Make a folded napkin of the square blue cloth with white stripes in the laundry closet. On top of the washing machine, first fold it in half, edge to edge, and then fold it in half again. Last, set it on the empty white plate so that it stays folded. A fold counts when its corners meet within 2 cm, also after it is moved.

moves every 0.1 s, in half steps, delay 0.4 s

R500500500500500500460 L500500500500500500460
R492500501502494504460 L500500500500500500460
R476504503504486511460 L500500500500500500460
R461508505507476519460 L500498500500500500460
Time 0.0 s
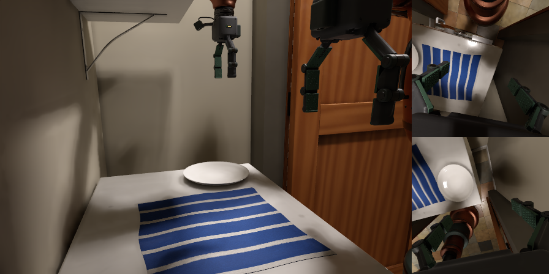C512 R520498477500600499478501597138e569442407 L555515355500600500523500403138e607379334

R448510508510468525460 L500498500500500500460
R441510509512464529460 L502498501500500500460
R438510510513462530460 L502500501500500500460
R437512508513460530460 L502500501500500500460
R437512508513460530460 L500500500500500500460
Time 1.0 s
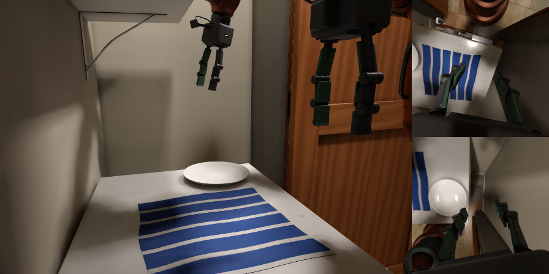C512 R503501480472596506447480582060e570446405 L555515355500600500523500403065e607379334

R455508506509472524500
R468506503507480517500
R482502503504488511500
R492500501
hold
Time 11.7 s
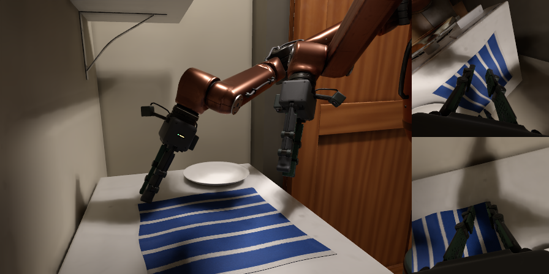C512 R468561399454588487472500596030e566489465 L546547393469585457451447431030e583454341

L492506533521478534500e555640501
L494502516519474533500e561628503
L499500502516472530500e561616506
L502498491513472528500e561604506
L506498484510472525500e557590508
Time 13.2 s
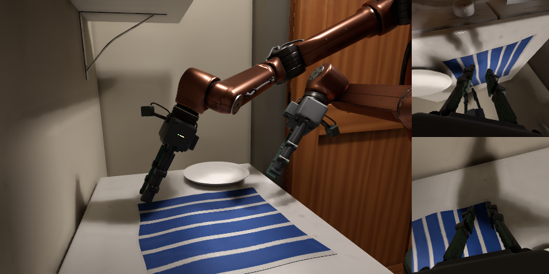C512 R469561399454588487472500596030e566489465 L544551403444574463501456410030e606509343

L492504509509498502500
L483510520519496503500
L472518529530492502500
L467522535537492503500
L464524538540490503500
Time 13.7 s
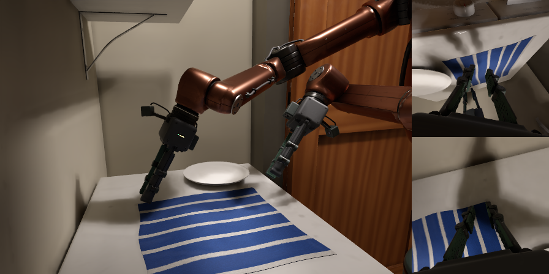C512 R469561399454588487472500596030e566489465 L545551403443574463502456410030e607509343

L464524538541490504500
L467522538539490505500
L470520535536492505500
L472516532531494504500
L478514526529494504500
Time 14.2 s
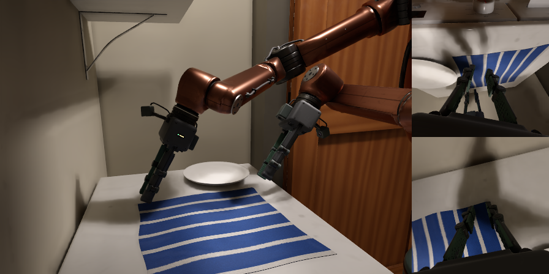C512 R469561399454588487472500596030e566489465 L539555409444579475507475403030e609511343

L485510517
hold
hold
hold
hold
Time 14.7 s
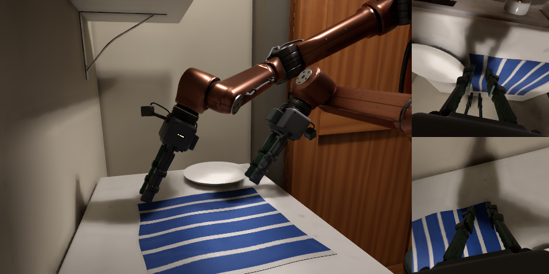C512 R469561399454588487472500596030e566489465 L533559415443582490513497401030e611514343

L500500500e506506502
Le525522517
Le543538533
L502500501e558546546
Le563546553
Le554536548
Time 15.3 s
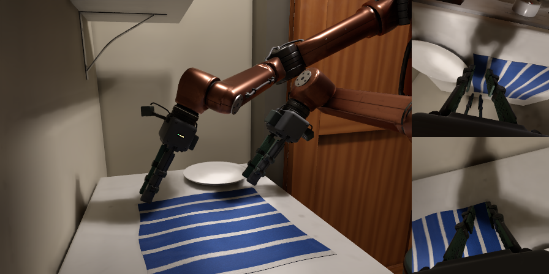C512 R469561399454588487472500596030e566489465 L533559416443582492513500401030e612515344

hold
hold
hold
hold
hold
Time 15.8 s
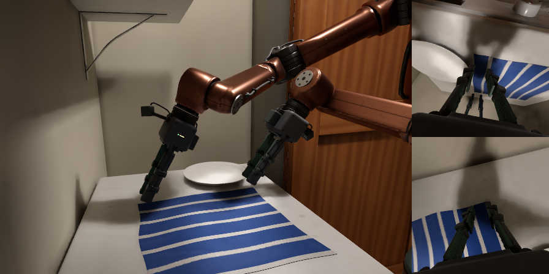C512 R469561399454588487472500596030e566489466 L533559416443582493513500401030e622523352

hold
Le509504508
L500500500
Le512506513
hold
hold
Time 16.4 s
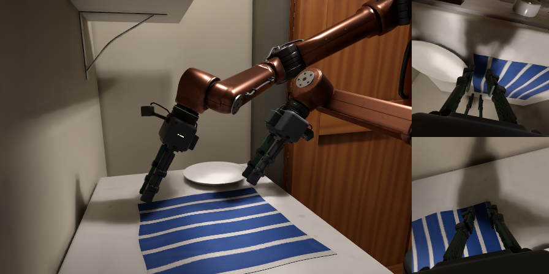C512 R469561399454588487472500596030e566489466 L533559416443582492513500401030e623523353

hold
hold
R500500500 L502502501
R498502499 L502506501
R495506496 L502512501
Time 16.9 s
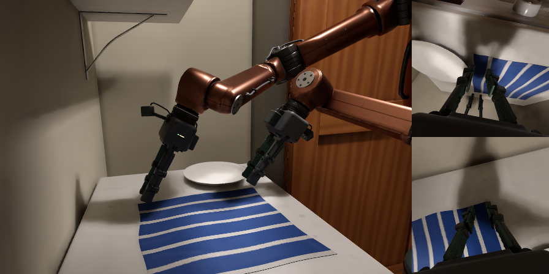C512 R469561399454588487472500596030e566489465 L533559416443582492513500401030e625524355

R494506495 L499514502501502498500
R493506496499500502500 L499516502
R493506496 L499516502
R494508498 L502516501
R496510499 L502514501
R497512497 L502514501
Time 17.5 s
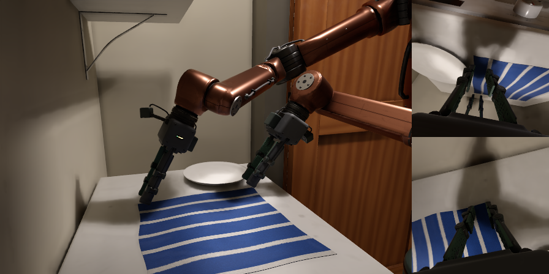C512 R468562398454588487472500596030e566489464 L533561417443582493513500401030e625524355

R500514497 L500514500
R501516498 L500516500
R502516501 L500516500
R502516501 L500516500
R500500500 L501500498
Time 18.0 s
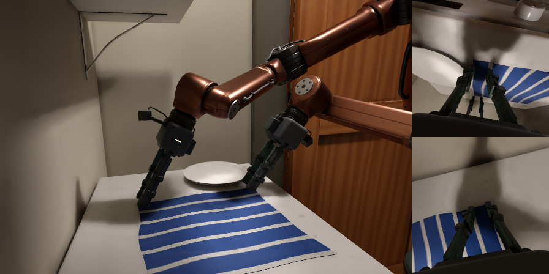C512 R467564398453587486472500596030e566490462 L533564417443582493512500401030e626524355

hold
hold
L500500500
hold
hold
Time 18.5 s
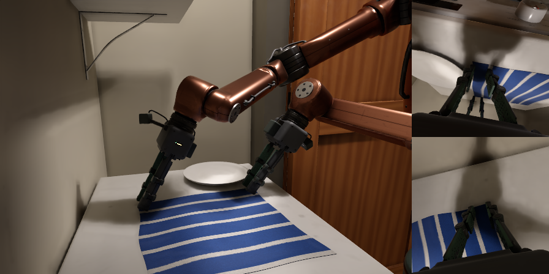C512 R467565398453587486472500596030e566490462 L533566417443582493512500401030e626525355

R502502501 L500502500
R502504501 L500504500
L500506500
hold
R500506500
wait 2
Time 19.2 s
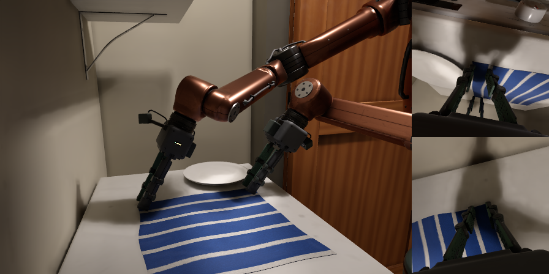C512 R467565398453587486472500596030e566490462 L533566417443582493512500401030e626525355

hold
R500508500498500499490 L500508500500500500490
R500512500498500499490 L500510500500500500490
R502512501498500499490 L501512498500500500490
R503512500501500498490 L500512497498500499490
R503510500501500498490 L501510496500500497490
R501510498500500497492 L501510496500500497492
R500510500498500499495 L501510496500500497494
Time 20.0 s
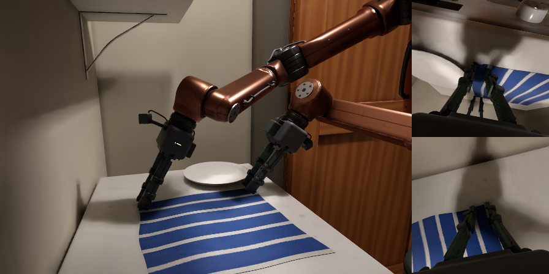C512 R467565398453587486472500596019e566491462 L533566417442582493512501401020e626525355

R501508498 L500508497
R501508498
hold
hold
hold
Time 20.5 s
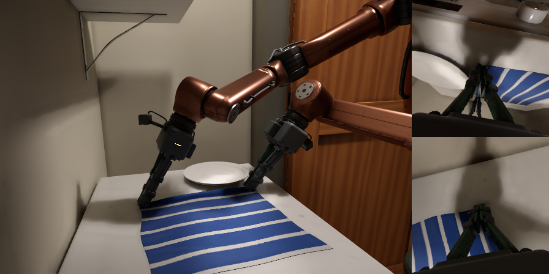C512 R467566398453587486472500596002e566491461 L533566417443582494512501401003e627525355

R500480506506502500500 L496480505500498500500
R498450514510504501500 L492450512503498503500
R493414526516504503500 L487416523509500505500
R491390535520504504500 L485392535515500508500
R491382543522506506500e476440527 L486384541522502509500e479482511
R489384546524506506500 L484384545528504511500e482484508
R488394540524508506500 L488394538530504511500e491494498
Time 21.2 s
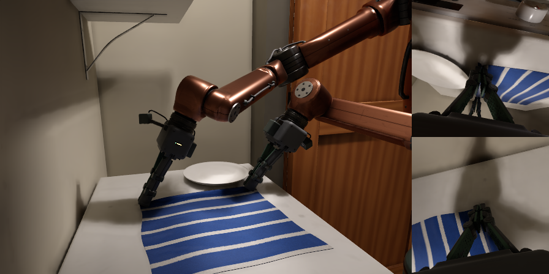C512 R467562399453587489473497596002e565489463 L532563418443582494513501401003e625524356

R493408523522506506500 L493408523529506512500
R503438487 L505438486522504509500
R514468454509502502500 L514468454
R515490449 L515490449
R510498464 L510500464
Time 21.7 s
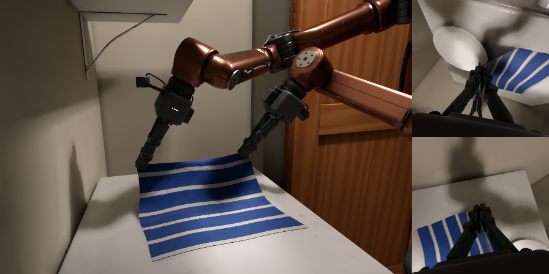C512 R465541407449586504477482596002e561478467 L529541426438578508510518402003e623522357

hold
L503500497
R502500501 L502500501500500500500
L501500498
hold
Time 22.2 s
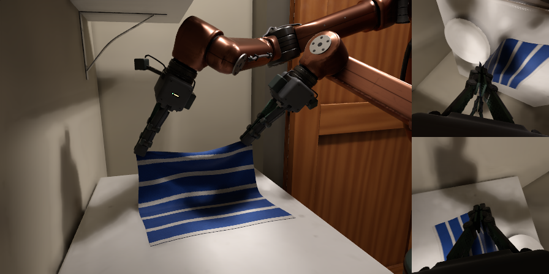C512 R466535401448585509478477595002e560476461 L531536420436575515508526404002e626525351

hold
hold
hold
hold
hold
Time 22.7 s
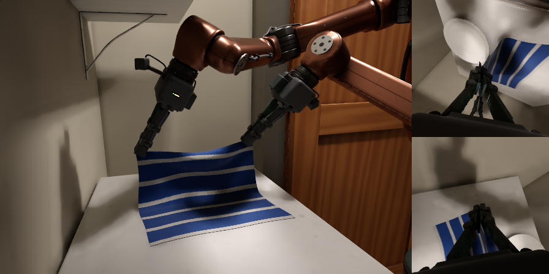C512 R467535401448585509478477595002e560476462 L531536419436575515508526404002e626525351

hold
R510510485493498496500 L508508485497496492500
R521520468485496492500 L518518468493490483500
R531536450478492489500 L528532450490484472500
R536546438472490486500 L533544438487480467500
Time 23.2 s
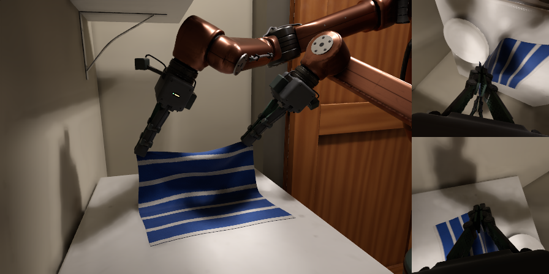C512 R467535401448585509478477595002e560476462 L531536420436575515508525404002e626525351

R537556428468490485500 L532552430485476463500e495494509
R533562423468490485500 L532560424484476464500e493494505
R530568420466490484500 L530566420484476464500
R527574420468490485500 L529572419482476466500
R525572423469492486500 L525572423482478469500
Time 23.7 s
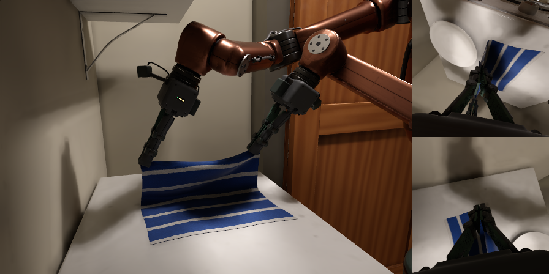C512 R471542392454589495473492596002e562481462 L535542411448585504521517404002e626525353

R521568431472494489500 L523568432483480471500
R517558441477494490500 L518560444486484477500
R514548454483496493500 L515550452487488481500
R508532470488498495500 L511534470492492488500
R506518484
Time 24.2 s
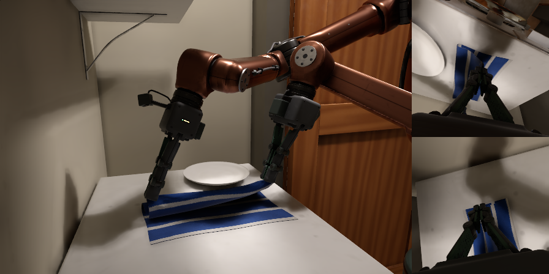C512 R476556377464589473468515594002e565488456 L540556396468594487537500407002e626525353

L502506494
hold
hold
hold
R504500490500498500534 L502500491500500500534
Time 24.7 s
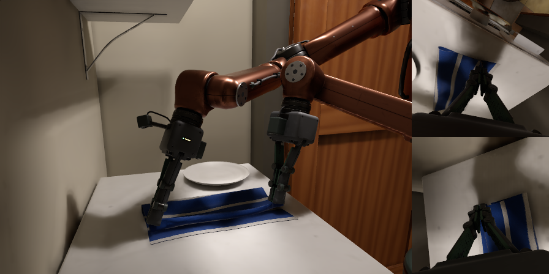C512 R478562371467588466467524591002e567491451 L542562390478595480542491410002e625524353

R507500480e496494489 L507498480
R513498461e500494473 L513500461
R518498444500500500500e502494462 L518500444
R518500444 L516502442
R514504451 L515506452
R511506467 L512512465
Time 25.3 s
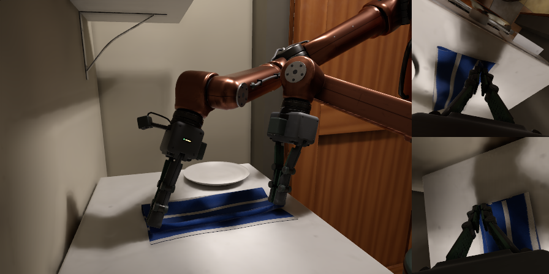C512 R478562369468588465466524591014e567491450 L542562388478595480542491410013e626525351

R508508475 L507514477
R505506486 L506510484
R504500490 L504504490
R502490494 L502490494
R501478498 L501476498500498500500
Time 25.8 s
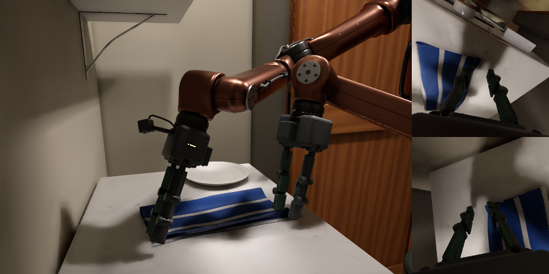C512 R481563360468588465466524591036e567490443 L545563379478595481542491410036e630529345

R505468504497490503500 L502468501504486501500e492494506
R512464508498480506500 L500466503510474504500
R517472515495470509500 L503474503516462503500
R520482517496466510500 L503482503517456505500
R520490517495462512500 L503492503519454503500
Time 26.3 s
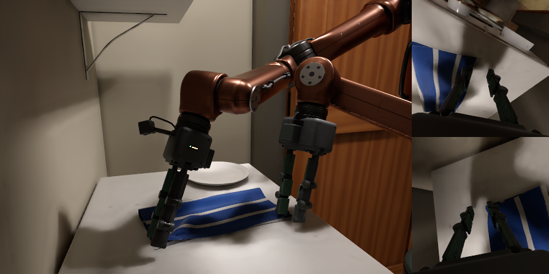C512 R481562359468588465466524591036e567490443 L546562377478595480542491410036e630529345

R521492516494462510500 L502496501519452503500
R521496516494462510500 L502498501519452503500
R520496517494462510500 L502500501519452506500e511504515
R520496517494462510500 L503500503519452506500e509504502
R520498517496462510500 L502500501519452506500
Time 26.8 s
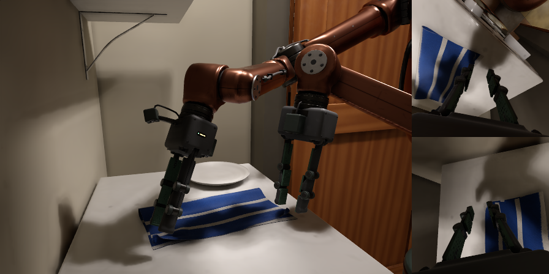C512 R484557361470585457447523582036e566491454 L546558378480597485564501423036e631529350

R521498516495462512500 L502498501520452504500e507504498
R521496516495462512500 L503500503519452503500e507504495
R521498518494462510500 L503498503519452503500e503506487
R521496516495462509500 L503500503519452503500e506506487
R520498517495462509500 L503500500520452504500
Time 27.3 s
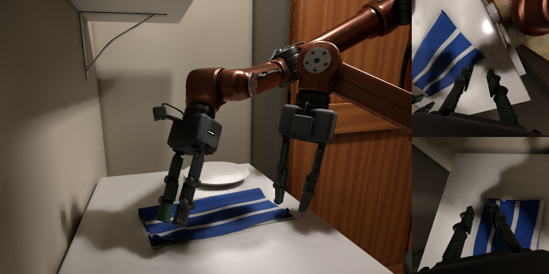C512 R488557364476581447427521565036e567491463 L546558378481598492585512448036e633530352

R520498517496462510500 L502500501520452504500e512508495
R520498517496464510500 L502500501517454505500e512508492
R518498516495468509500 L502500501516460503500
R512498511496476507500 L502500501511472502500
hold
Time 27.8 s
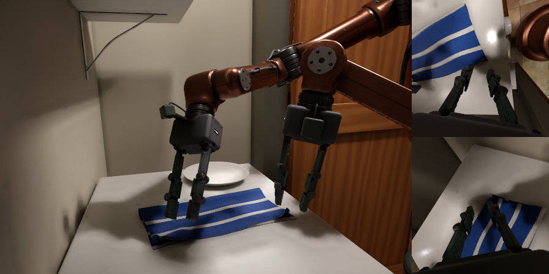C512 R492556367485578439412517544036e567491468 L546558378480598498596519480036e635531351

R504498501499494502500
hold
hold
hold
R474508493 L487500523e484490500
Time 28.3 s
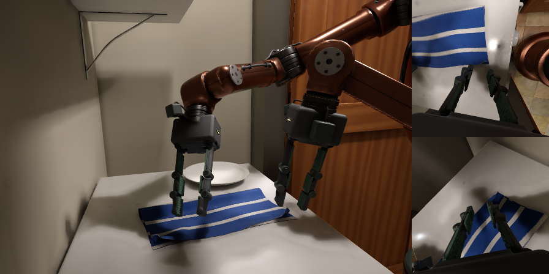C512 R495556370492576436405513527036e567490470 L547558379479598503598521503036e636532351

R450516488 L473502546e464480495
R436528481 L460508558e455474500
R444538482 L457518552e459476507
R466536481 L470528535e478486507
R486528480 L485530517e496496502
R500518473 L498524496e508506491
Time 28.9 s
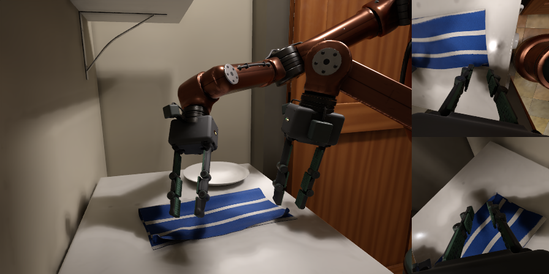C512 R491557369492576435405513527036e566489462 L545558383479598502598521503036e632529351

R506510466 L506516481
R507506461 L508510470
R509504463 L508504467
R507506471 L507506474
R507508480 L505506483
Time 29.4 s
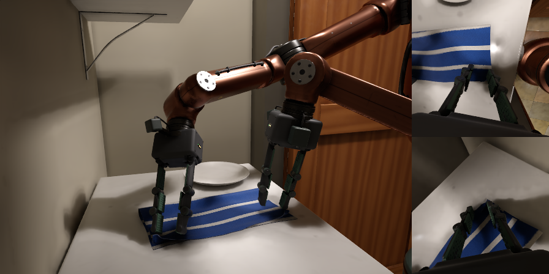C512 R485563365492576435405513527036e566489449 L540563388479598502598521503036e630528351

hold
R504504495 L501502496
R504492495 L501490498
R506480500 L501478498
R515468516 L508468499
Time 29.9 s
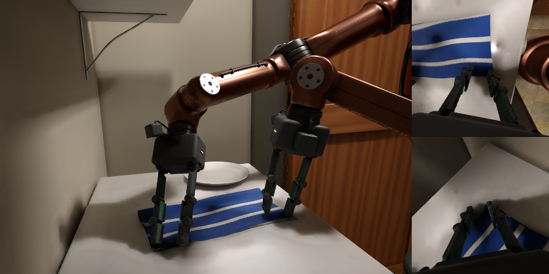C512 R486564359492576435405513527036e566489445 L541565383479598503598521503036e632530348

R523462534e493500593 L516464500
R524470537e495500584 L516474500
R519482524
hold
L501498498
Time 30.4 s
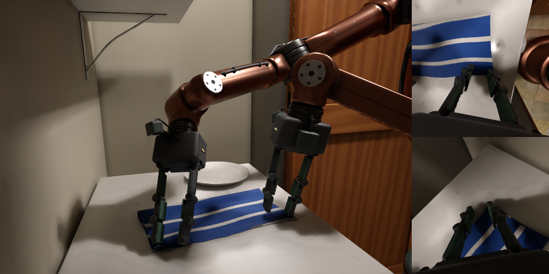C512 R487561359492576436405513527036e565489452 L542562382479598503598521503036e632530349

hold
hold
hold
R500498500
R500494500e504504495 L500494500
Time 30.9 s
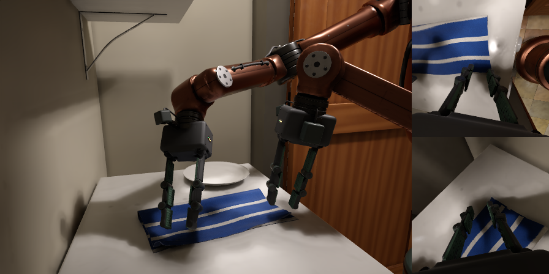C512 R490559363492576436405513527036e565489459 L543559382479598503598521503036e632530349

R500478500e515506489 L500480500e498482496
R500460500e521502482 L500462500e498464496
R501444498e525492477 L501444498e500450497
R501436498e527482476 L501436498e500442500
R501438498e525476474 L501436498e500440500
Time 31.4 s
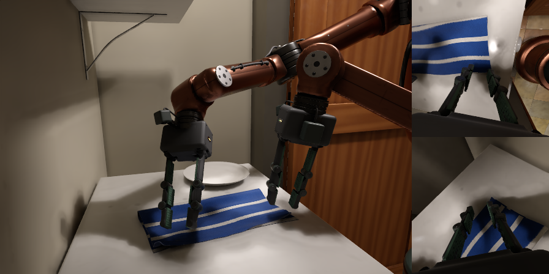C512 R490558363492576435405513527036e566489458 L543559382479598503598521503036e632529349

R502450501e524472470 L500448500e503442500
Re521482473 L500468500e504458498
hold
hold
hold
